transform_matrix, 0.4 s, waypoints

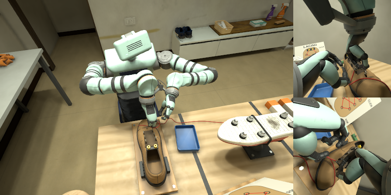R 654 9 114, -16 -18 -97, 98 9 -18, 0, tips 15 32 90, 16 44 92, 6 37 56. L 653 63 130, 39 -62 -68, -89 -7 -45, 10, tips 14 -23 91, 15 -56 92, 6 -36 61. Base. Camera 1032 -52 705, -67 10 -74, 21 98 -6
right matrix: -0.116 0.980 -0.159 0.654 0.980 0.087 -0.177 0.009 -0.160 -0.177 -0.971 0.114; gripper: 0.000; thumb: 0.015 0.032 0.090; index: 0.016 0.044 0.092; middle: 0.006 0.037 0.056
left matrix: -0.232 -0.890 0.393 0.653 -0.785 -0.067 -0.616 0.063 0.574 -0.451 -0.683 0.130; gripper: 0.010; thumb: 0.014 -0.023 0.091; index: 0.015 -0.056 0.092; middle: 0.006 -0.036 0.061
base: 0.000 0.000 0.000

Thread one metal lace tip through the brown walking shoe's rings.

right thumb: 0.015 0.034 0.089; index: 0.016 0.041 0.090; middle: 0.005 0.037 0.056
left matrix: -0.232 -0.890 0.393 0.653 -0.785 -0.067 -0.616 0.064 0.574 -0.451 -0.683 0.131; thumb: 0.014 -0.023 0.090; middle: 0.006 -0.037 0.063
